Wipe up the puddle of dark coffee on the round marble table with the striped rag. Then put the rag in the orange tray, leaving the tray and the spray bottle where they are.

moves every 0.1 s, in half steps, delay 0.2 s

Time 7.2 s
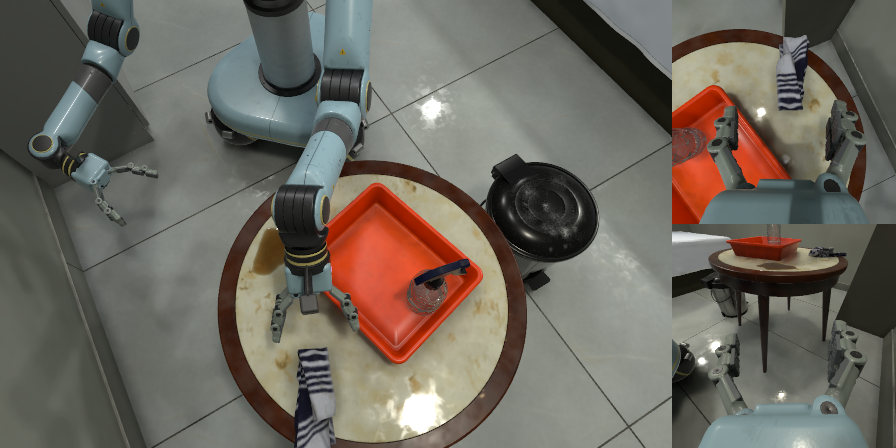C567 R380723357588520457458492410104e357701456 L482693280505579439400500492104e494677387

hold
hold
hold
hold
L499526484500500500490
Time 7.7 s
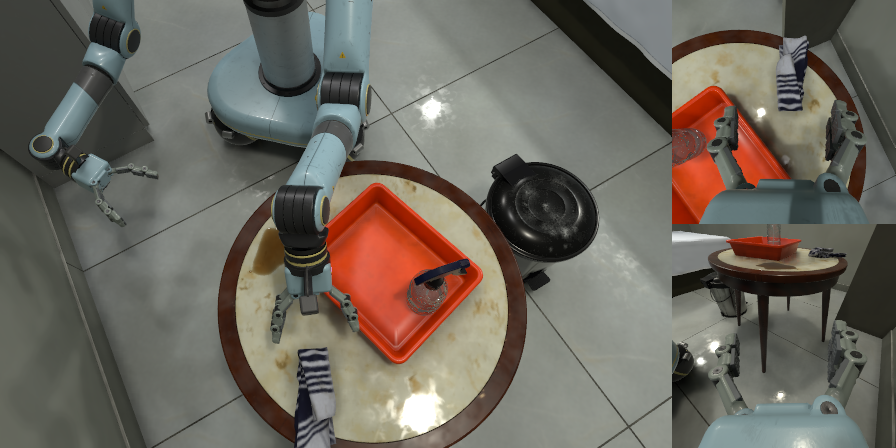C567 R380723357588520457458491410104e357703456 L482693280505579439400500492104e494679386

L496548466
L495560458
L495556460498498500500
L496548468
L498538476
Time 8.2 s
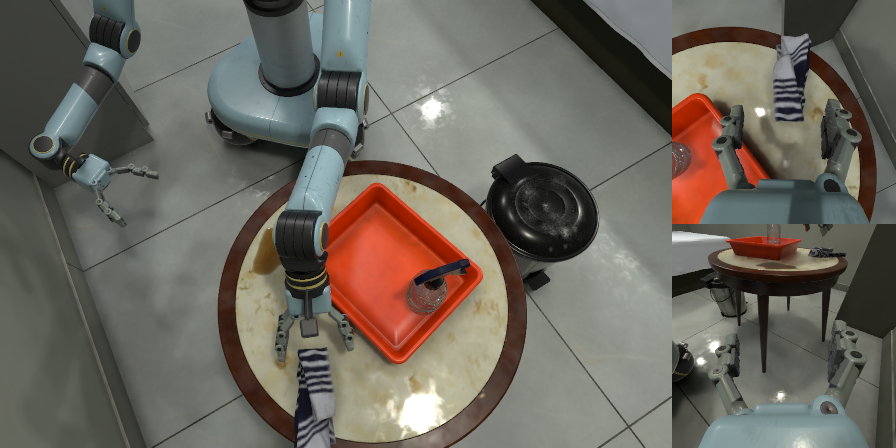C567 R380723357588520457458491410104e357703456 L481703273505579439400500492094e492675384

L499532482
L499534484
L499532484
L499526486
L501514492
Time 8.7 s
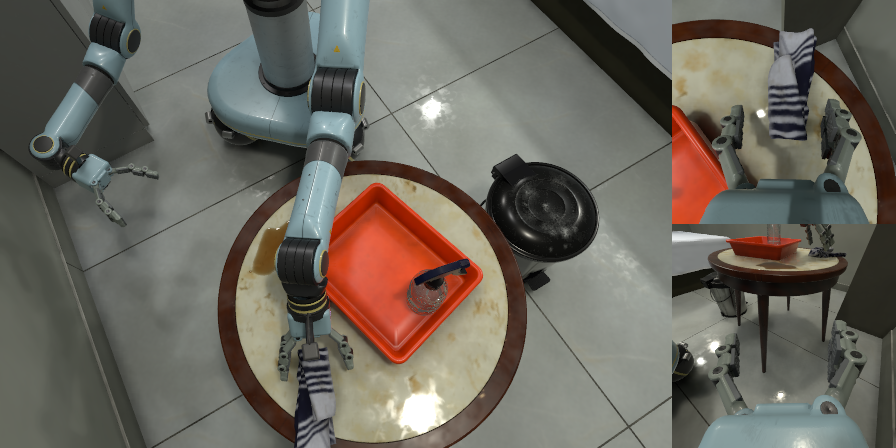C567 R380723357588520457458491410104e357703456 L481713267506579439400500491094e490669380

L500504498
hold
hold
L500504500500500500460
L500508500500500500460
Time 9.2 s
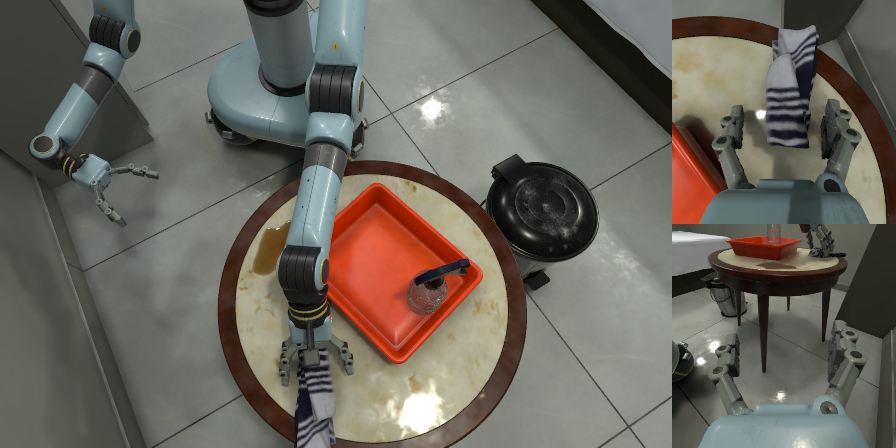C567 R380723357588520457458491410104e357703456 L481717265506579439400500492094e490666378

L500506500500500500460
L500500500500500502460
L500496502500500502460
L500496502500500500460
L500498500500500500490
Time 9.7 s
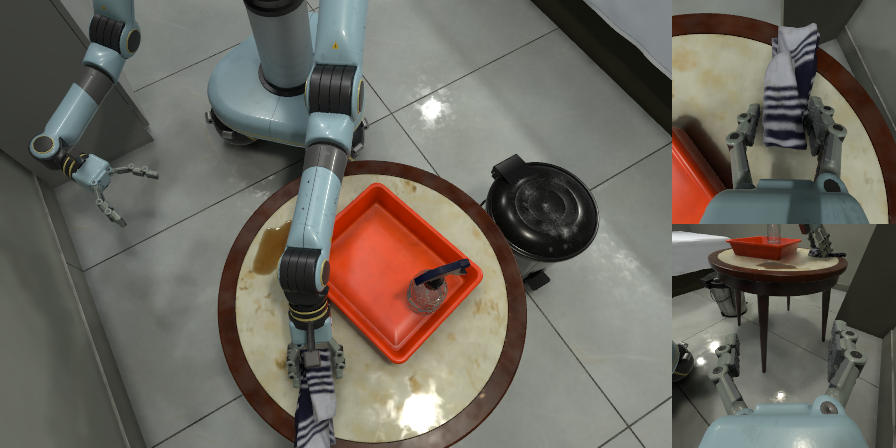C567 R380723357588520457458491410104e357703456 L481718265505579439400500491054e490665378

L500498500500500500490
L500498502500500500490
L500498502500500500490
L500498500500500500493
L500494500500500500494
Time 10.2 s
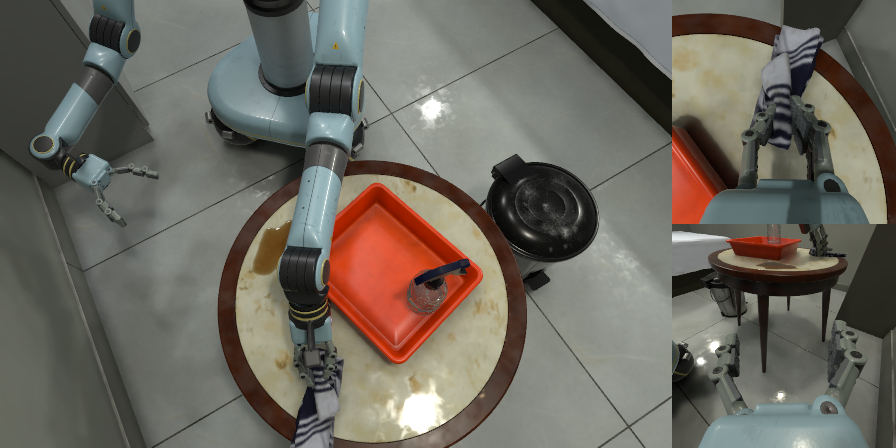C567 R380723357588520457458491410104e357703456 L481717265505579439400500491013e490665378

L496466506500498502493
L493434512500498504500
L489410513500496506500
L487402515499494508500
L478402523499496508500
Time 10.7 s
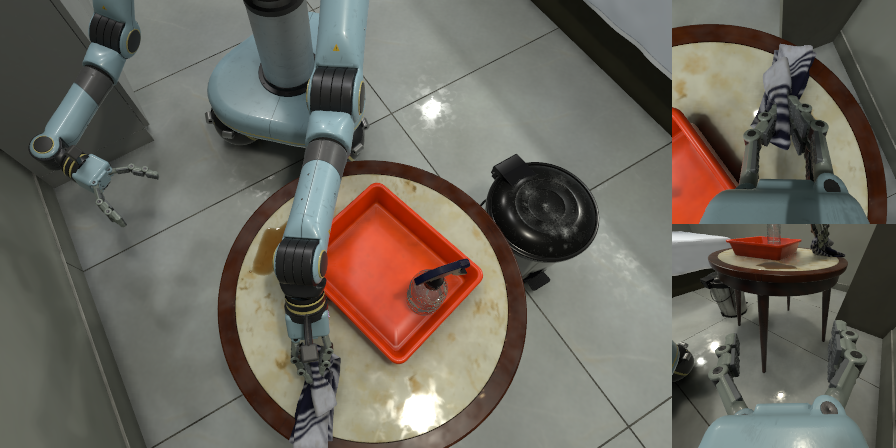C567 R380723357588519457458491410104e357703456 L480708266504579439400498490005e490668379

L470410534501498508500
L454430551505502510500
L441452566509506511500
L435474576507510509500
L433486578506508506500
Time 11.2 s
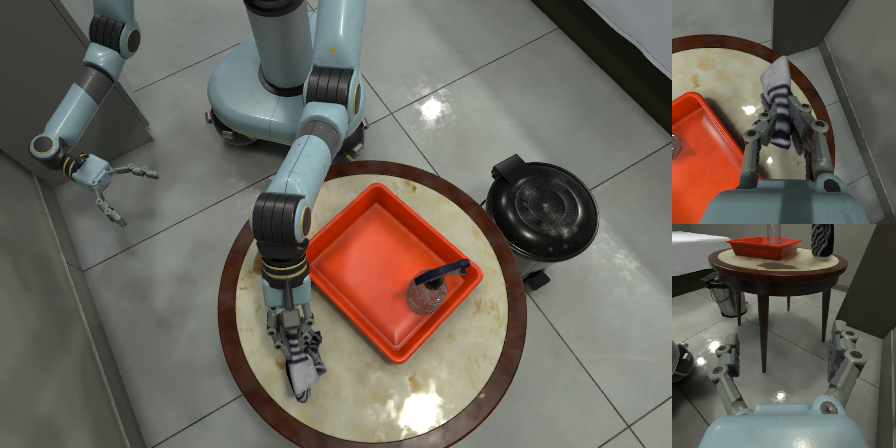C567 R380723357588519457458491410104e357703456 L472686276498580440401490489005e488670381

L431498580506508506500
L433502576504506506500
L444504562502504504500
L459504545502504502500
L478502525
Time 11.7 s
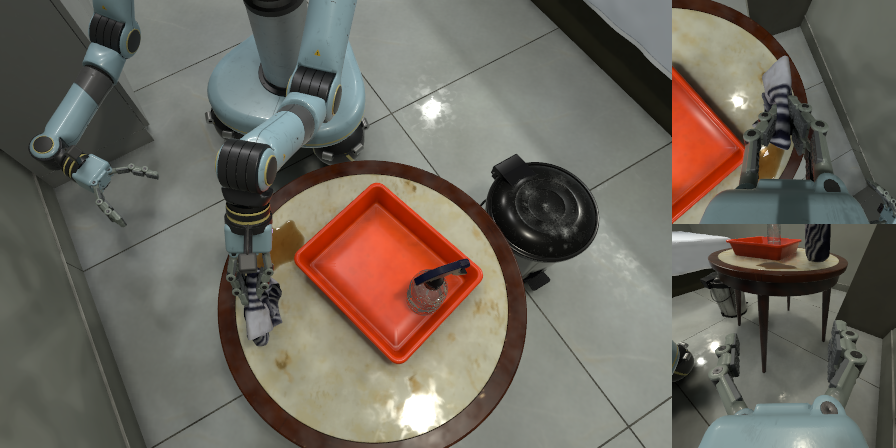C567 R380724357588519457458491410104e357703456 L454684296490582443401484495005e479680391

L493500510
hold
hold
hold
hold
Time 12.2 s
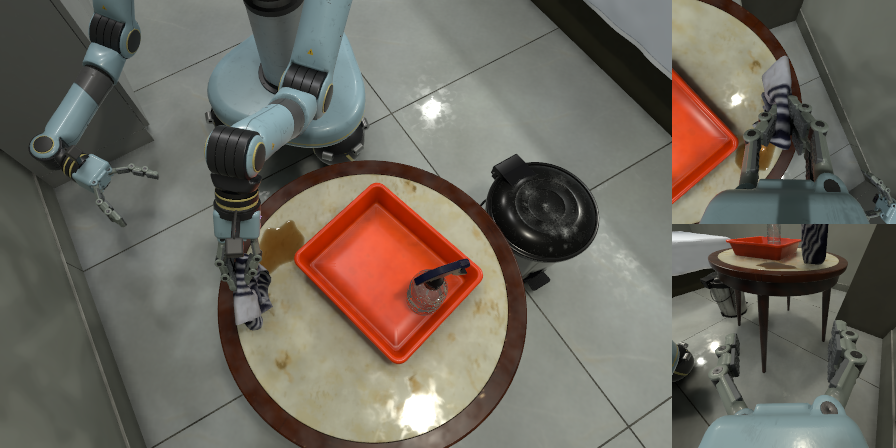C567 R380723357588519457458491410104e357703456 L450684300489582444401484496005e474683395

hold
hold
hold
hold
hold
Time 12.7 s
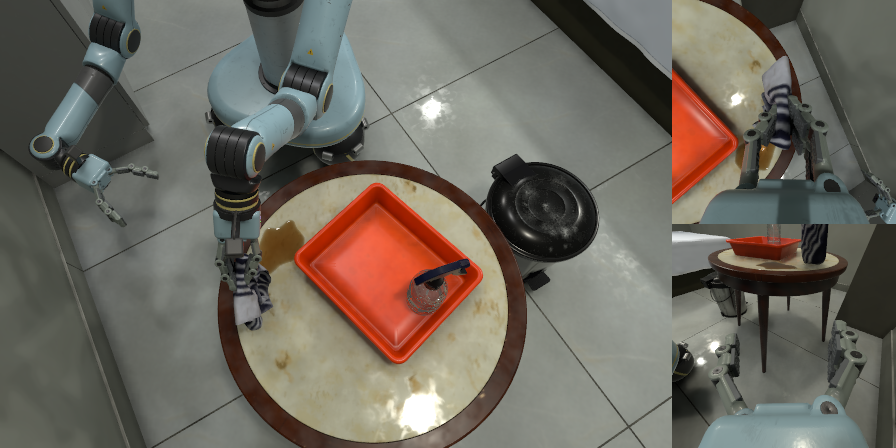C567 R380724357588520457458491410104e357703456 L450685300489582444401484496005e474683394

hold
hold
hold
hold
hold
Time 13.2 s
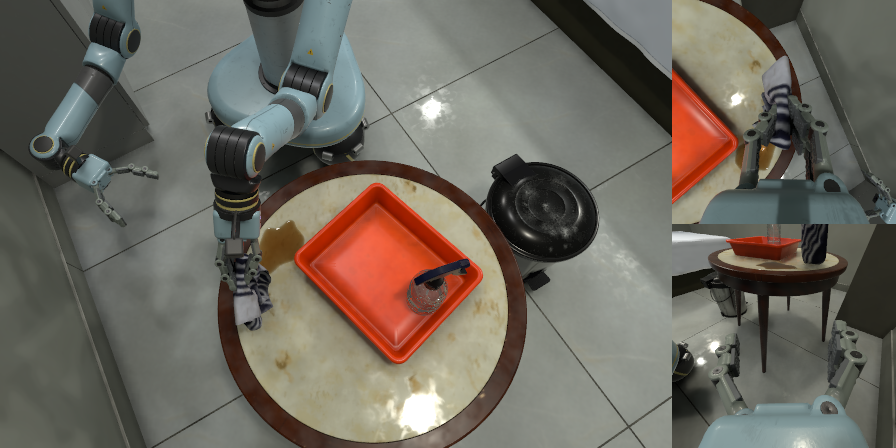C567 R380724357588520457458491410104e357703456 L450685300489582444401484496005e474683394

hold
hold
hold
hold
hold
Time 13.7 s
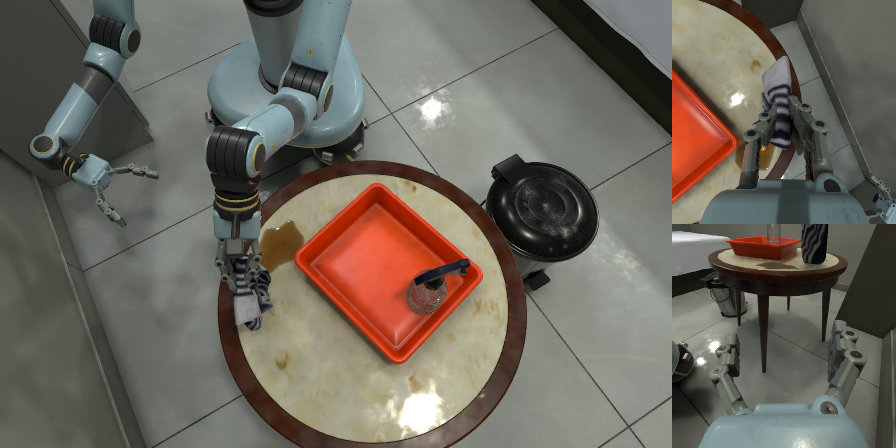C567 R380724357588520457458491410104e357703456 L450685300489582444401484496005e474683394

hold
hold
hold
hold
hold
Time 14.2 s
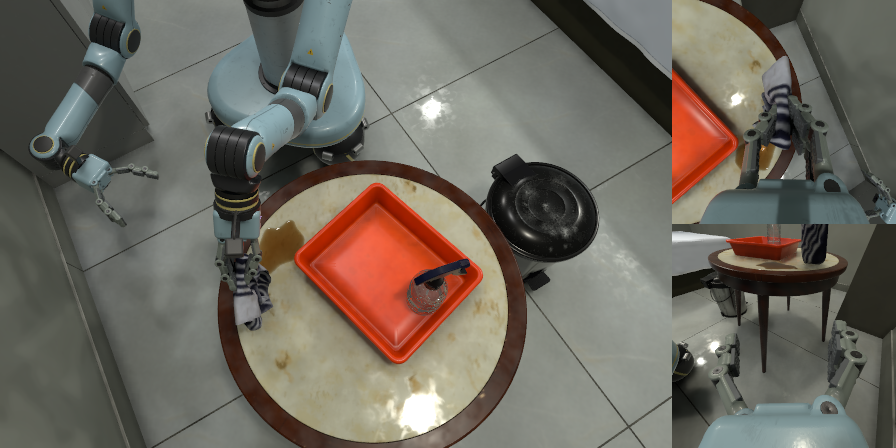C567 R380724357588520457458491410104e357703456 L450685300489582444401484496005e474683394

hold
L507520522500500502500
L513542545500500504500
L518554555
L518554557502500502500
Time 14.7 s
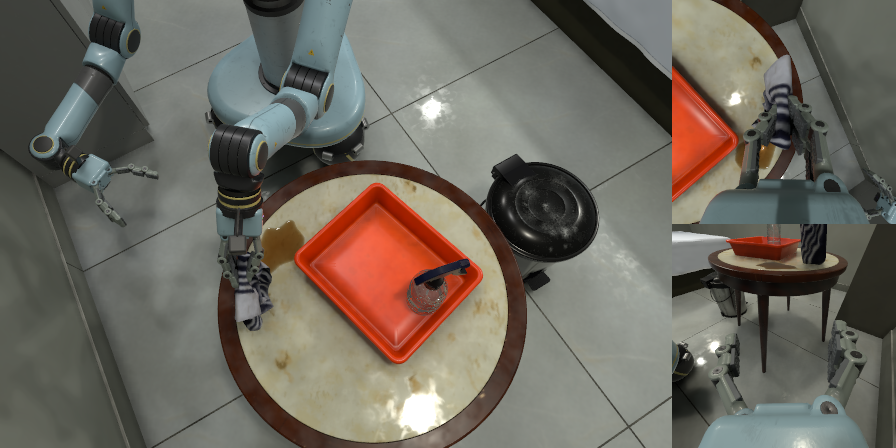C567 R380724357588519457458491410104e357703456 L451687303488582444402483496005e475685396

L518556557502500504500
L518556557
L518556557502500502500
L516556559502500502500
L518556557502500504500
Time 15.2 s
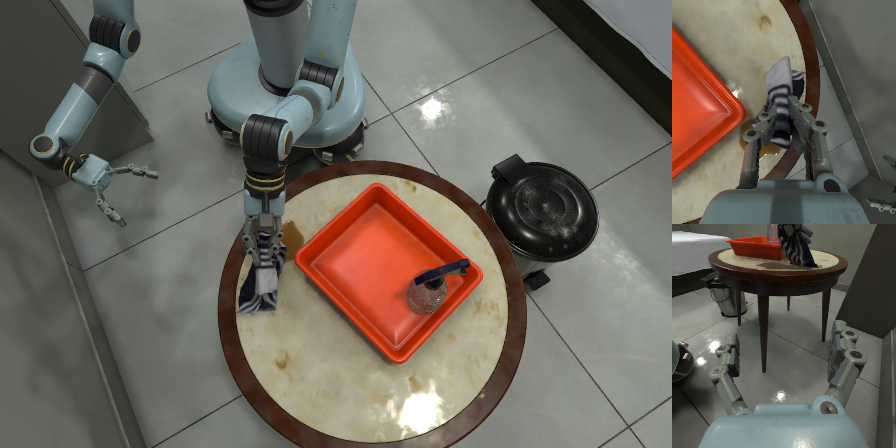C567 R380724357588519457458491410104e357703456 L456702318486582444402480496005e480698412

L518552555
L523538550
L523522544
L528508538500500498500
L532502536500500496500
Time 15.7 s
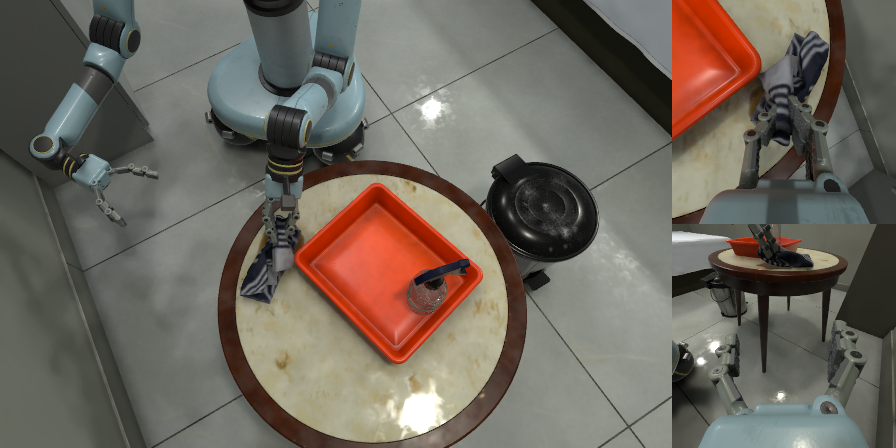C567 R380724357588519457458491410104e357703456 L460714331484582445402478496005e485707429

L534500536500500496500
L534500536500498494500
L536500532499498492500
L536500532499500492500
L540500531501504492500
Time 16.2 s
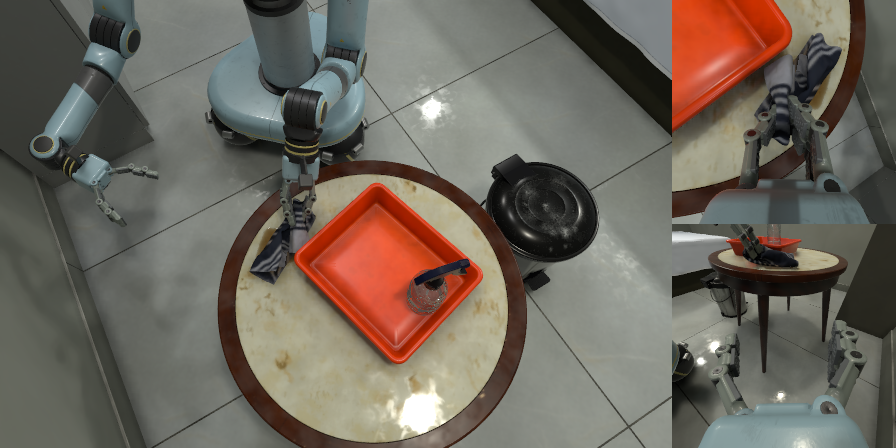C567 R380723357588519457458491410104e357703456 L469715342487582444402482496005e493710438

L540498529501504492500
L542498525501506490500
L542500525501506488500
L545500523503506486500
L545500521505506486500
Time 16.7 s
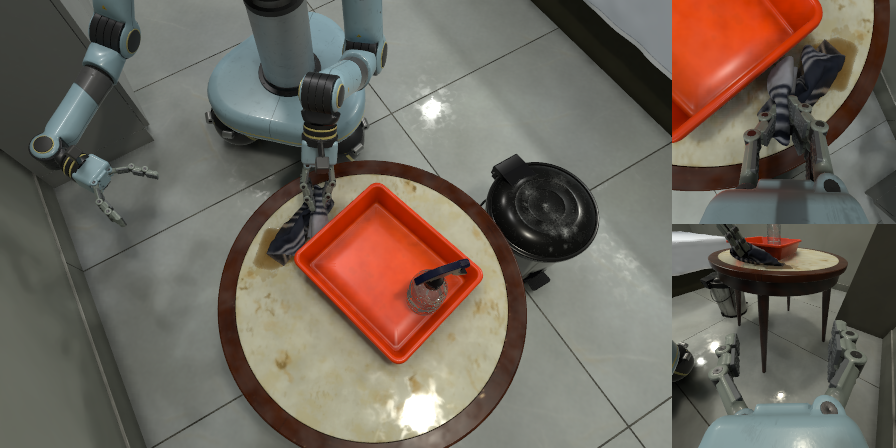C567 R380724357588519457458491410104e357703456 L479715349491582444401489499005e505711444

L547498521505500488500
L545500521505494492500
L533500510504492498500
L516500497502494500500
L484500475498502504500
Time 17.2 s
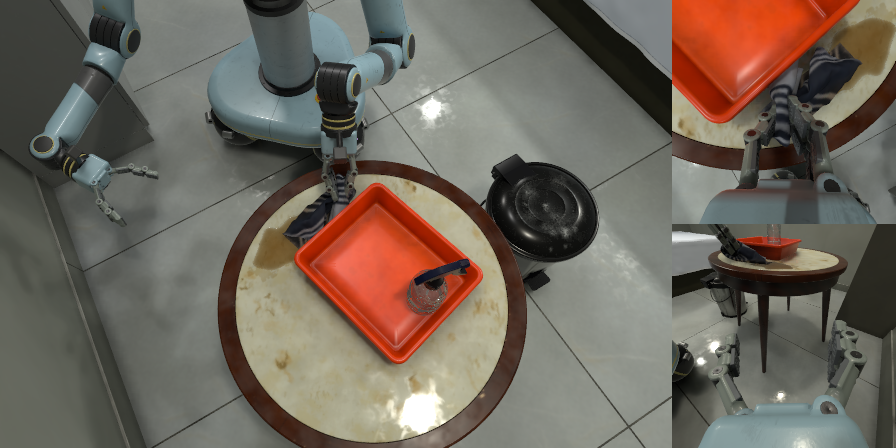C567 R380723357588519457458491410104e357703456 L491715355499584446400499500005e520709446

L453498455495510508500
L434498437495506512500
L426498431495500516500
L421498427497498520500
L421498425499498520500
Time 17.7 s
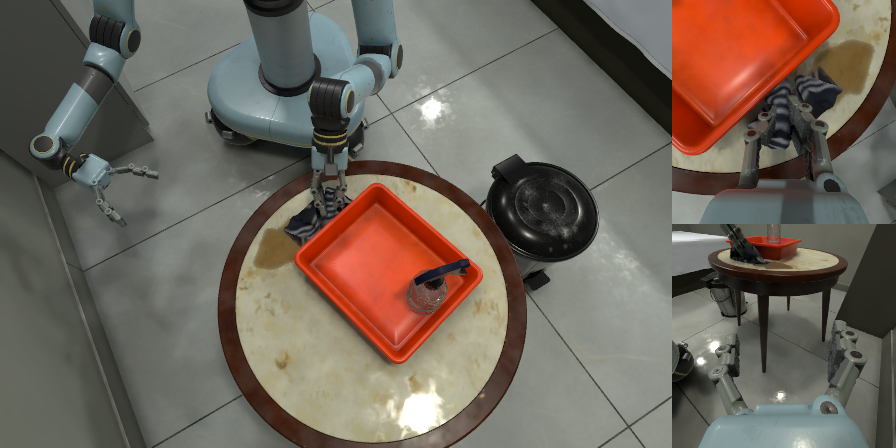C567 R380723357588520457458491410104e357703456 L485715347494584446400494502005e513710440

L426496431501498516500
L438496440501498510500
L449496448500496506500
L455498455
L459498459
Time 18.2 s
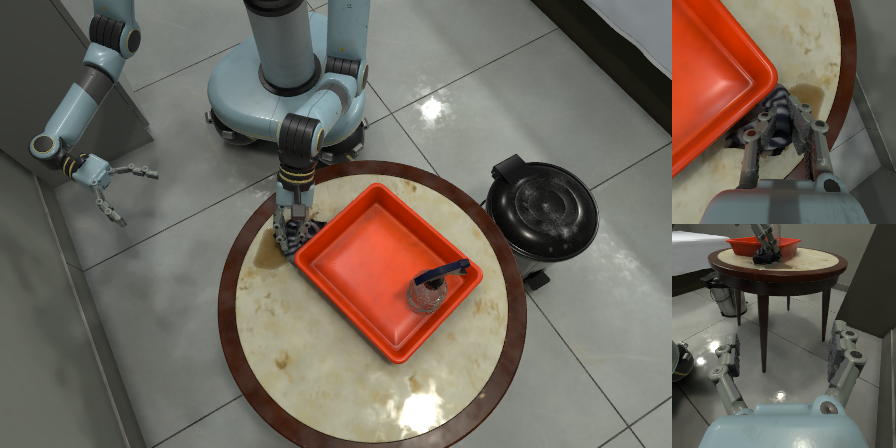C567 R380724357588520457458491410104e357703456 L466715328484582446402480500005e493707426

L461498459
L465496456
L471496452498498498500
L489498449498498496500
L505498448498498496500
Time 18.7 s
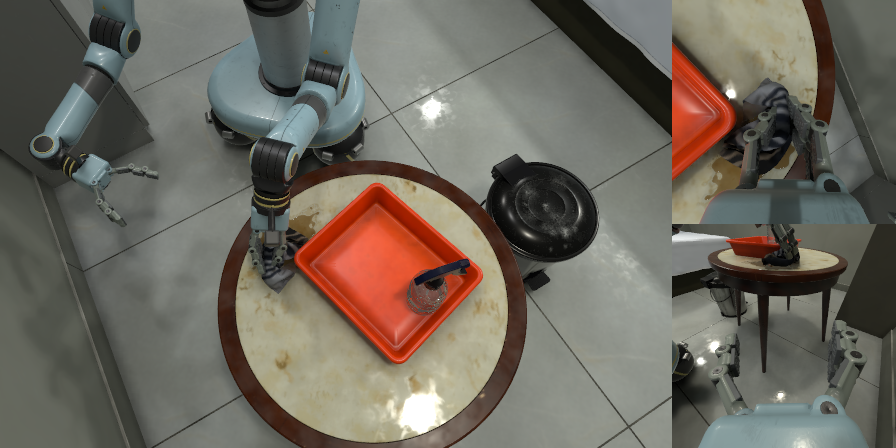C567 R380724357588520457458491410104e357703456 L454715315484582445402479498005e482702417

L522496447496498496500
L529496450496498494500
L533498450
L531498450498498496500
L526498448
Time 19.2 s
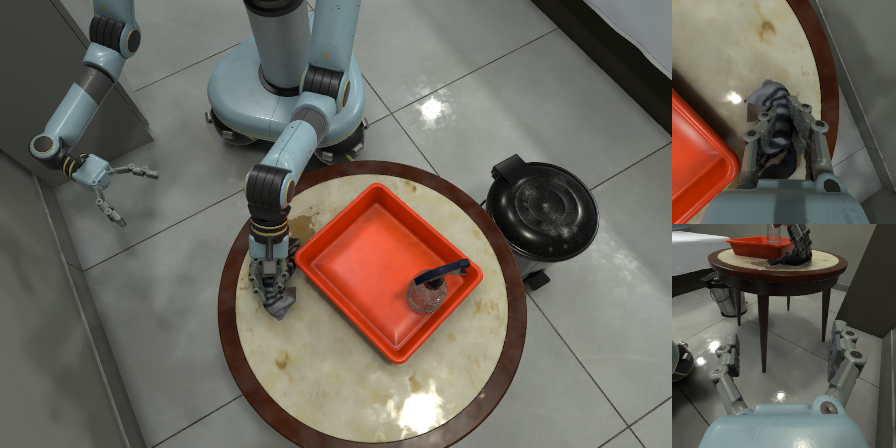C567 R380724357588520457458491410104e357703456 L456715302488582444401484497005e483695406

L520496445498496498500
L518496445
L513496453500498502500
L485498483500500502500
L455498519498502498500
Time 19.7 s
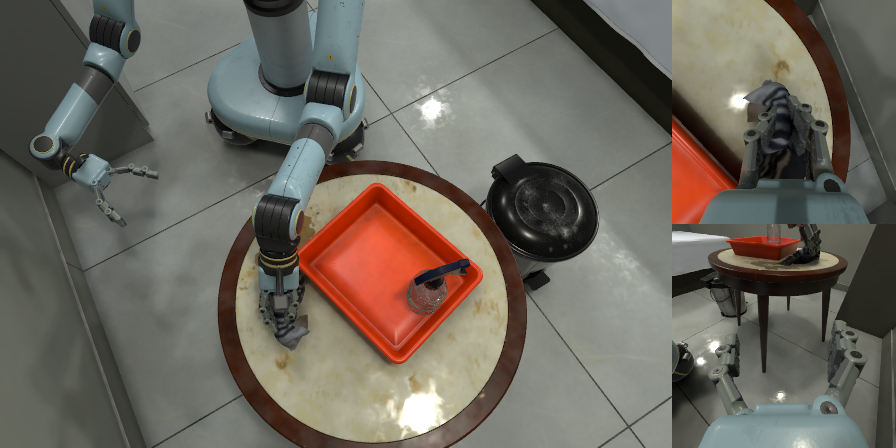C567 R380724357588520457458491410104e357703456 L463715287491582444401486495005e486687395

L437498546498504496500
L438498558498506498500
L449500577500504504500
L464502594501502508500
L487502605503500510500
